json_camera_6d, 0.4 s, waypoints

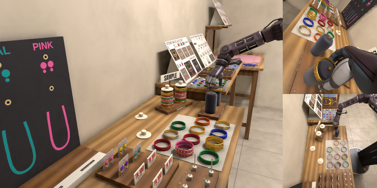R 401 -36 1108, 4 95 32, -81 22 -54, 61, tips 12 3 105, 17 77 105, 3 76 105, -10 72 102, -23 73 92. Base. Camera 454, -4 -95 -32
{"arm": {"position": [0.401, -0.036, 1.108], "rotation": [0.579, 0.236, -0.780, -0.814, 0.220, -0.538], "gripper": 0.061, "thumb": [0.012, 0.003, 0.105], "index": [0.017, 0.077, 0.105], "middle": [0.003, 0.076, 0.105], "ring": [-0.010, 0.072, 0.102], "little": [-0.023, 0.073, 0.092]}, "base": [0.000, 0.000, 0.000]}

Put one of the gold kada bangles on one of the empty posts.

{"arm": {"position": [0.403, 0.007, 1.123], "rotation": [0.579, 0.238, -0.780, -0.814, 0.220, -0.537], "gripper": 0.046, "thumb": [0.013, 0.014, 0.105], "index": [0.017, 0.070, 0.106], "middle": [0.003, 0.074, 0.105], "ring": [-0.010, 0.072, 0.102], "little": [-0.023, 0.074, 0.092]}, "base": [0.000, 0.000, 0.000]}
